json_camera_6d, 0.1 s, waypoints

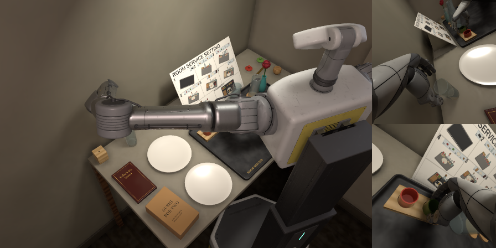R 158 -13 1600, 0 63 78, -57 -64 51, 37, tips 14 24 134, 25 77 135, 6 77 135, -11 71 131. L -266 -12 1438, 0 63 78, -58 64 -51, 73, tips 11 -6 134, 25 -95 136, 7 -95 135, -12 -95 132. Base. Camera 1282, 0 -63 -78
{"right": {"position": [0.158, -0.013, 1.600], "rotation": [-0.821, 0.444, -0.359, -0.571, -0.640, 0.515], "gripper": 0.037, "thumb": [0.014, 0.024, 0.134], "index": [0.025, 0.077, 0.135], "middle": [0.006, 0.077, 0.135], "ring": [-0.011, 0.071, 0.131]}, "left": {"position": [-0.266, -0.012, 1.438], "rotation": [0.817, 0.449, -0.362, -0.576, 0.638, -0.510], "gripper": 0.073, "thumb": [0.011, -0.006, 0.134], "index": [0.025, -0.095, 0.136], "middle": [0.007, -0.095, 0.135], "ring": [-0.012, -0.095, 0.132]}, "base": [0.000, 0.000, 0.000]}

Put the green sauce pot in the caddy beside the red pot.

{"right": {"position": [0.158, -0.014, 1.599], "rotation": [-0.821, 0.444, -0.359, -0.571, -0.640, 0.515], "gripper": 0.023, "thumb": [0.013, 0.038, 0.131], "index": [0.024, 0.068, 0.133], "middle": [0.006, 0.072, 0.134], "ring": [-0.011, 0.071, 0.131]}, "left": {"position": [-0.266, -0.012, 1.438], "rotation": [0.817, 0.449, -0.362, -0.577, 0.638, -0.510], "gripper": 0.073, "thumb": [0.012, -0.006, 0.134], "index": [0.025, -0.095, 0.136], "middle": [0.007, -0.095, 0.135], "ring": [-0.012, -0.096, 0.132]}, "base": [0.000, 0.000, 0.000]}
